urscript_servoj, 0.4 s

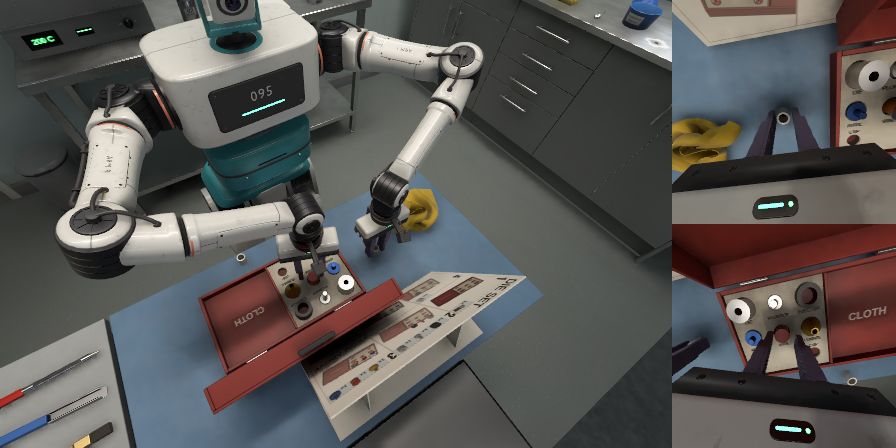R joints 96 22 -109 106 -89 72 -74, 399 -56 64, 0 0 -100, -40 -92 0, 39. L joints 98 31 -120 106 -90 64 -111, 423 138 28, 0 0 -100, -6 -100 0, 30. Torso joints 366. Base. Camera 697 -199 783, -45 32 -83, 56 83 2
servoj([1.6717, 0.3762, -1.9025, 1.8434, -1.5571, 1.2612, -1.2836]) # right
rq_move(177) # right
servoj([1.7140, 0.5471, -2.0892, 1.8428, -1.5671, 1.1140, -1.9341]) # left
rq_move(196) # left
set_torso([0.366])
set_base([0.000, 0.000, 0.0000])

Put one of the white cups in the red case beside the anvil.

servoj([1.6863, 0.5224, -1.8542, 1.9413, -1.4093, 1.3251, -1.4568]) # right
rq_move(157) # right
servoj([1.7299, 0.5512, -2.0799, 1.8558, -1.5547, 1.1283, -1.9307]) # left
rq_move(255) # left
set_base([0.000, 0.000, 0.0001])
